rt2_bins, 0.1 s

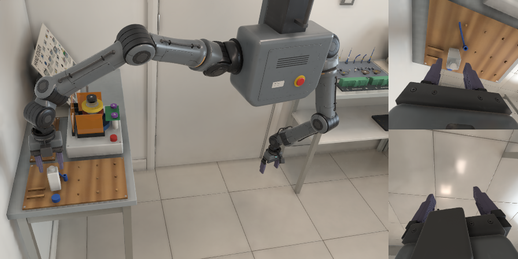R 170 -270 378, 0 0 -100, 11 -99 0, 94. L -40 847 913, 0 0 -100, -7 -100 0, 52. Base. Camera -1006 815 1777, 71 -35 -61, -39 -92 8

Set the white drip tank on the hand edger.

0 128 128 128 128 128 128 0 128 128 121 128 128 128 114 128 128 128
